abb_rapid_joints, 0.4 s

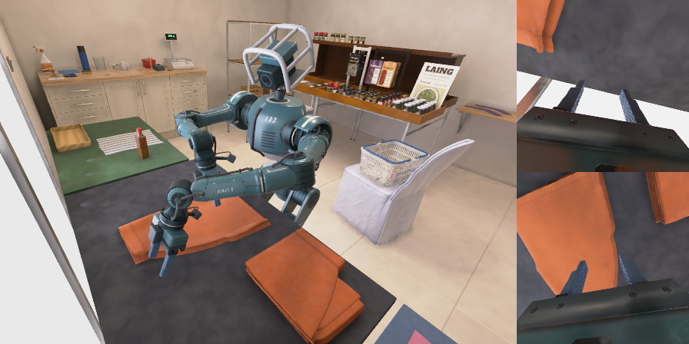R joints 89 -4 -80 74 -88 92 -92, 425 129 964, -7 14 -99, 17 98 13, 58. L joints 99 34 -108 67 89 -61 38, 663 247 927, 40 -1 -92, -3 100 -3, 64. Torso joints 348. Base. Camera 765 750 1487, -56 -65 -51, -77 63 5
T_ROB_R: MoveAbsJ [89.3,-4.4,-80.3,73.7,-87.5,92.2,-92.4], vmax, fine, tool0;
T_ROB_R: g_MoveTo 58.1;
T_ROB_L: MoveAbsJ [98.8,34.1,-107.6,67.3,88.8,-61.0,37.6], vmax, fine, tool0;
T_ROB_L: g_MoveTo 64.1;
Set_torso [348.3];
Set_base [0.0,0.0,0.0];

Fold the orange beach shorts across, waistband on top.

T_ROB_R: MoveAbsJ [86.6,1.5,-79.4,73.8,-87.6,88.9,-84.0], vmax, fine, tool0;
T_ROB_L: MoveAbsJ [96.8,33.5,-105.6,66.8,90.2,-58.8,31.1], vmax, fine, tool0;
Set_base [0.0,0.2,0.0];
